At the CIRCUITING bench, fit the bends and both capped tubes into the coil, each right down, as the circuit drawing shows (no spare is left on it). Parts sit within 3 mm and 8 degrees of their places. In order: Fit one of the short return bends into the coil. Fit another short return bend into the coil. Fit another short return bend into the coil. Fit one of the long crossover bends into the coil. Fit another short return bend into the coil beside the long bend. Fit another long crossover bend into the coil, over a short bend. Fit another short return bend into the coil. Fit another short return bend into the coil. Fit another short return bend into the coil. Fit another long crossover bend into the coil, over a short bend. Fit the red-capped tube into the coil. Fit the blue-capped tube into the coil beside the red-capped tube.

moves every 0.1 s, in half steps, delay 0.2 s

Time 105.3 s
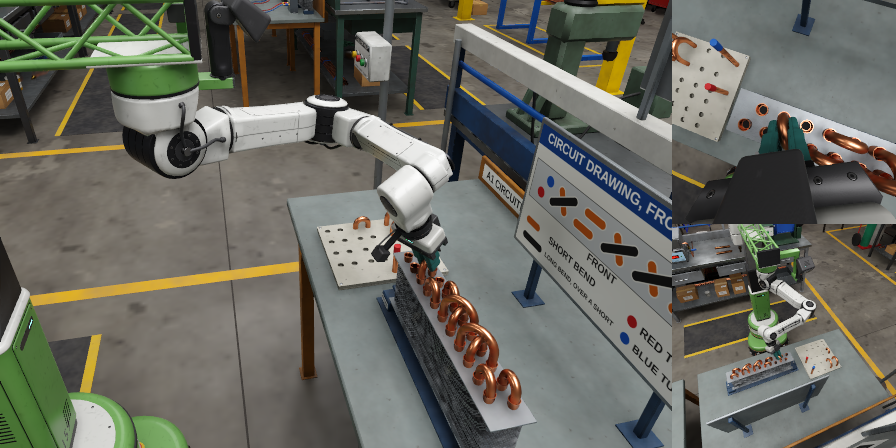C533 R550663468535588531568499427015e494607525

hold
R500506500500500500510
R500506500500500500506
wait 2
R500502500
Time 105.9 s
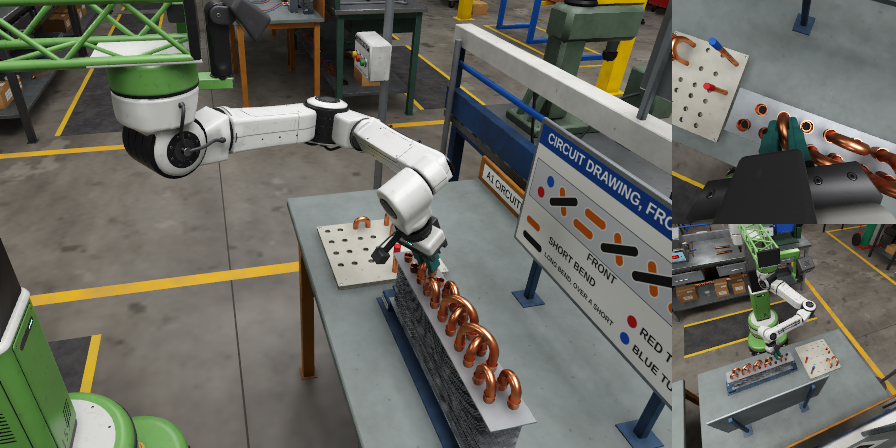C533 R550664468535588532568499427018e494607524

hold
hold
hold
R500480500
R500462500
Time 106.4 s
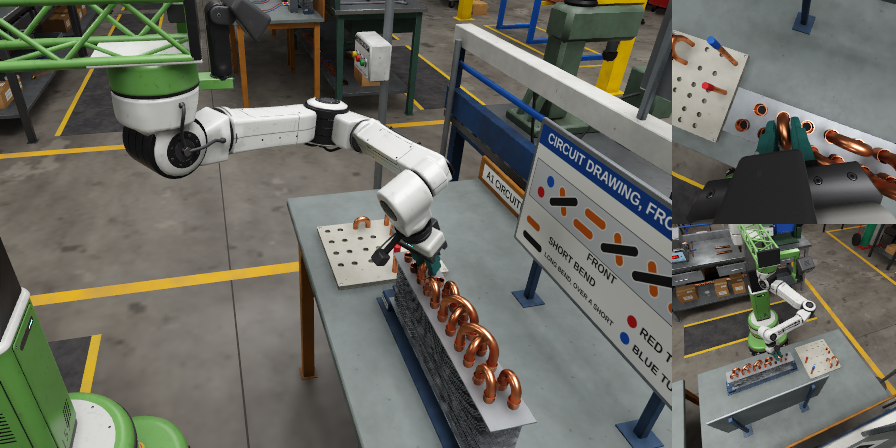C533 R550665468535588531568499427021e494608524

R500454504e502470504
R499458513500500500508
R497470540
R497486569500502500500
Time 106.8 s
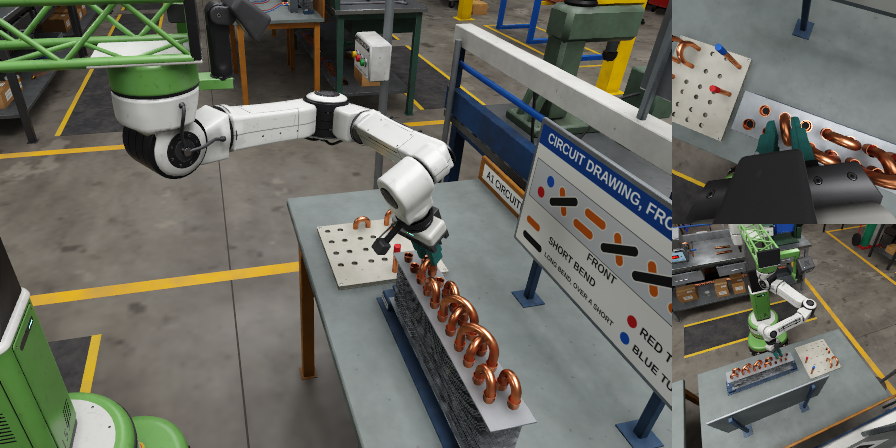C533 R550658469535588531568499427021e494604525

R497502590500508500500e433492563
R496512599500514500500e421492566
R496520604502516499500e414508563
R496524604502516499500e408542554
